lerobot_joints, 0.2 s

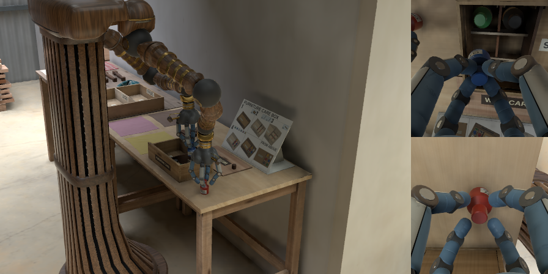R joints 83 79 -145 124 42 -56 -72, 334 -396 916, 0 0 -100, -70 71 0, 43, tips 0 -31 179, 31 0 179, 0 31 179, -31 0 179. L joints 11 46 -95 110 46 -92 52, 381 -194 1026, 0 -14 -99, -70 70 -10, 19, tips 0 19 179, 19 1 179, 0 -19 179, -19 1 179. Torso joints 599. Base. Camera -843 -2199 2045, 50 77 -39, 84 -54 1
{"right_j1.pos": 83.1, "right_j2.pos": 79.0, "right_j3.pos": -145.5, "right_j4.pos": 124.2, "right_j5.pos": 42.0, "right_j6.pos": -55.8, "right_j7.pos": -72.1, "right_grip.pos": 22, "right_thumb_x.pos": 0.0, "right_thumb_y.pos": -31.0, "right_thumb_z.pos": 178.9, "right_index_x.pos": 30.8, "right_index_y.pos": 0.3, "right_index_z.pos": 178.5, "right_middle_x.pos": 0.4, "right_middle_y.pos": 31.2, "right_middle_z.pos": 178.8, "right_ring_x.pos": -31.2, "right_ring_y.pos": -0.2, "right_ring_z.pos": 178.7, "left_j1.pos": 10.6, "left_j2.pos": 46.1, "left_j3.pos": -95.4, "left_j4.pos": 109.9, "left_j5.pos": 45.8, "left_j6.pos": -91.9, "left_j7.pos": 52.1, "left_grip.pos": 9, "left_thumb_x.pos": 0.0, "left_thumb_y.pos": 19.1, "left_thumb_z.pos": 178.6, "left_index_x.pos": 19.0, "left_index_y.pos": 0.7, "left_index_z.pos": 179.0, "left_middle_x.pos": 0.0, "left_middle_y.pos": -19.0, "left_middle_z.pos": 178.5, "left_ring_x.pos": -18.8, "left_ring_y.pos": 0.8, "left_ring_z.pos": 179.1, "t1.pos": 599.2, "forward.pos": 0.0, "left.pos": 0.0, "turn_left.pos": 0.0}

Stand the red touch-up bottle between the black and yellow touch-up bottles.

{"right_j1.pos": 83.0, "right_j2.pos": 79.0, "right_j3.pos": -145.4, "right_j4.pos": 124.2, "right_j5.pos": 42.1, "right_j6.pos": -55.9, "right_j7.pos": -72.1, "right_grip.pos": 20, "right_thumb_x.pos": 0.0, "right_thumb_y.pos": -28.0, "right_thumb_z.pos": 178.9, "right_index_x.pos": 28.8, "right_index_y.pos": 0.3, "right_index_z.pos": 178.5, "right_middle_x.pos": 0.4, "right_middle_y.pos": 28.2, "right_middle_z.pos": 178.8, "right_ring_x.pos": -29.2, "right_ring_y.pos": -0.2, "right_ring_z.pos": 178.7, "left_j1.pos": 10.9, "left_j2.pos": 45.5, "left_j3.pos": -96.2, "left_j4.pos": 109.0, "left_j5.pos": 45.0, "left_j6.pos": -91.0, "left_j7.pos": 51.6, "left_grip.pos": 2, "left_thumb_x.pos": 0.0, "left_thumb_y.pos": 6.5, "left_thumb_z.pos": 171.9, "left_index_x.pos": 0.0, "left_index_y.pos": 2.7, "left_index_z.pos": 168.1, "left_middle_x.pos": 1.0, "left_middle_y.pos": -4.0, "left_middle_z.pos": 169.5, "left_ring_x.pos": -0.8, "left_ring_y.pos": 2.4, "left_ring_z.pos": 169.0, "t1.pos": 599.2, "forward.pos": 0.0, "left.pos": -0.1, "turn_left.pos": 0.0}
